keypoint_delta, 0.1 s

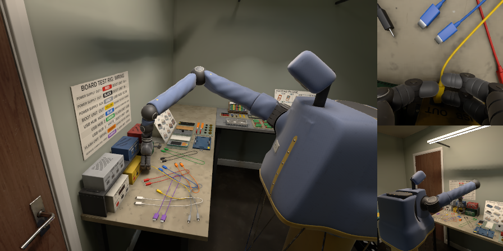R -222 714 1031, -2 100 0, 2 0 -100, 2, tips 0 -13 158, 15 11 160, -15 12 161. Base. Camera 739, 2 38 92, 100 -5 0

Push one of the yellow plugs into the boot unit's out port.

R493498501499500495498500504t500517489i500486492m500483490 B500500500
